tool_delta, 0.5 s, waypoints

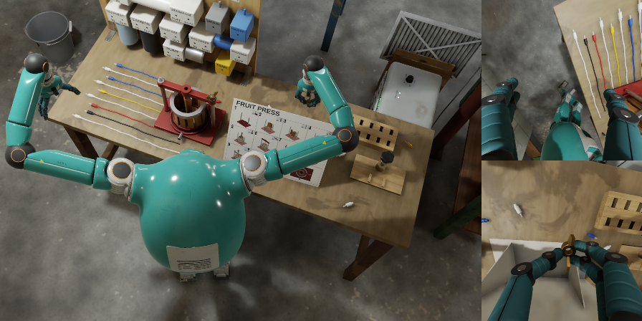R 305 1560 1030, 4 100 -1, 99 -4 -16, 8, tips 0 -5 144, 12 25 147, -12 16 146. L -635 1456 940, 0 100 1, 72 -1 70, 126, tips 0 75 145, 12 -74 147, -12 -74 147. Base. Camera 1771, 2 90 44, 100 -3 0

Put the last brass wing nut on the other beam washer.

R522364455498503434492t500515493i500480493m500491497 L500500500 B500500500
